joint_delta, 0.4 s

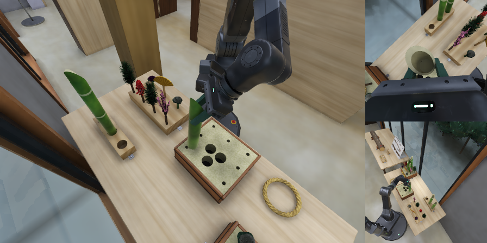R joints -17 29 88 -39 67 -76, 579 -26 340, 20 -54 -82, -94 -34 0, 43. Torso joints 452. Camera 880 38 736, -55 -19 -82, -33 95 0

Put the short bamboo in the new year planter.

R414512490523561587490
